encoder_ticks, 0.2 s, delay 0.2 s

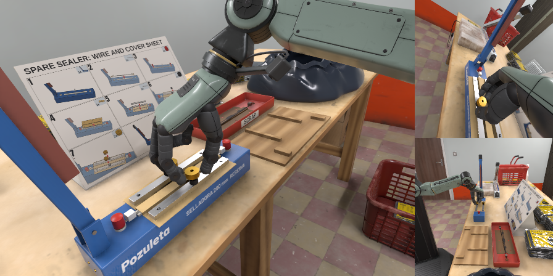R joints -79 12 91 25 -76 -44, 92 550 99, 1 1 -100, -53 85 0, 28, tips 19 33 148, 30 79 150, 9 80 149, -13 49 80. Torso joints 759. Base. Camera -239 406 352, 83 28 -48, 27 -96 -9
1155,2190,3087,2333,1180,1548,28,19,33,148,30,79,150,9,80,149,-13,49,80,759,0,0,2048

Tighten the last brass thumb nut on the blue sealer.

1185,2315,2904,2463,999,1150,28,19,33,148,30,79,150,9,80,149,-13,49,80,759,0,0,2048
